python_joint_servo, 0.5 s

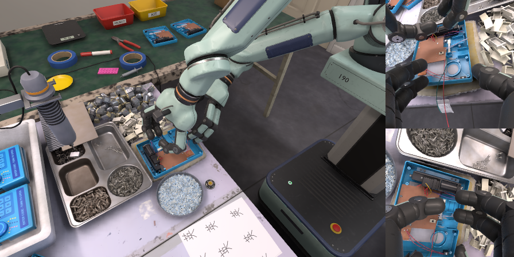R joints -16 60 -35 83 -13 21 79, 783 -324 66, 39 -21 -90, 15 -95 29, 12, tips 0 -18 158, 15 16 160, -15 17 160. L joints -64 105 -36 37 -49 56 157, 680 -335 46, 80 16 -58, 3 -97 -24, 69, tips 0 46 177, 15 -44 178, -15 -47 178. Torso joints 504. Camera 932 65 582, -37 -54 -75, -84 54 3
right.servo_j([-0.277, 1.042, -0.607, 1.448, -0.225, 0.360, 1.375])
right.gripper.move(0.012)
right.move_thumb(0.000, -0.018, 0.158)
right.move_index(0.015, 0.016, 0.160)
right.move_middle(-0.015, 0.017, 0.160)
left.servo_j([-1.116, 1.825, -0.637, 0.650, -0.860, 0.986, 2.745])
left.gripper.move(0.069)
left.move_thumb(0.000, 0.046, 0.177)
left.move_index(0.015, -0.044, 0.178)
left.move_middle(-0.015, -0.047, 0.178)
torso.move(0.504)

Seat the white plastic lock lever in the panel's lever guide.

right.move_index(0.015, 0.017, 0.160)
left.servo_j([-1.116, 1.825, -0.637, 0.650, -0.859, 0.984, 2.747])
left.gripper.move(0.068)
left.move_thumb(0.000, 0.045, 0.176)
left.move_middle(-0.015, -0.045, 0.178)
